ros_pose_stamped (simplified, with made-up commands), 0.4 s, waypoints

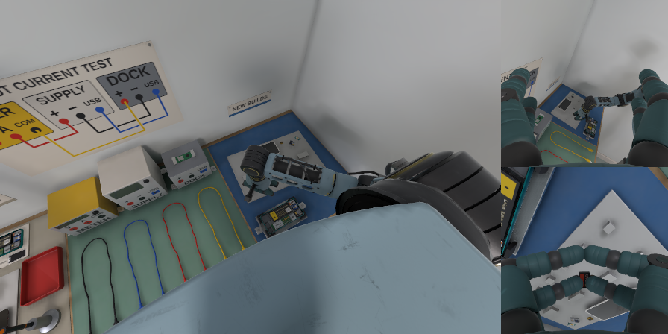R 349 -206 55, 1 -15 -99, 80 59 -8, 0, tips 19 -7 108, 19 7 108, -19 9 109, -19 -9 109. L 426 312 652, 25 -97 -7, -88 -26 40, 112, tips 19 66 131, 19 -66 131, -19 -66 131, -19 66 131. Base. Head -28 60. Camera 111 -31 720, 44 -24 -87, -48 -88 0
right_pose: {position: {x: 0.3494, y: -0.2063, z: 0.0548}, orientation: {x: 0.446, y: 0.892, z: -0.065, w: 0.038}}
right_gripper: {position: 0.0000}
right_thumb: {thumb_x: 0.0186, thumb_y: -0.0071, thumb_z: 0.1082}
right_index: {index_x: 0.0186, index_y: 0.0068, index_z: 0.1080}
right_middle: {middle_x: -0.0186, middle_y: 0.0089, middle_z: 0.1094}
right_ring: {ring_x: -0.0186, ring_y: -0.0094, ring_z: 0.1093}
left_pose: {position: {x: 0.4263, y: 0.3125, z: 0.6515}, orientation: {x: 0.658, y: -0.319, z: 0.444, w: 0.518}}
left_gripper: {position: 0.1117}
left_thumb: {thumb_x: 0.0186, thumb_y: 0.0661, thumb_z: 0.1310}
left_index: {index_x: 0.0186, index_y: -0.0662, index_z: 0.1310}
left_middle: {middle_x: -0.0186, middle_y: -0.0662, middle_z: 0.1310}
left_ring: {ring_x: -0.0186, ring_y: 0.0662, ring_z: 0.1310}
base: {forward: 0.0000, left: 0.0000, turn_left: 0.000}
head: {pan: -0.497, tilt: 1.049}

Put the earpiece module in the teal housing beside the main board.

right_pose: {position: {x: 0.3106, y: -0.1901, z: 0.0554}, orientation: {x: 0.764, y: 0.640, z: 0.022, w: 0.079}}
right_gripper: {position: 0.0005}
right_thumb: {thumb_x: 0.0186, thumb_y: -0.0074, thumb_z: 0.1077}
right_index: {index_x: 0.0186, index_y: 0.0067, index_z: 0.1075}
right_middle: {middle_x: -0.0186, middle_y: 0.0058, middle_z: 0.1074}
right_ring: {ring_x: -0.0186, ring_y: -0.0064, ring_z: 0.1073}
base: {forward: 0.0006, left: -0.0003, turn_left: 0.001}
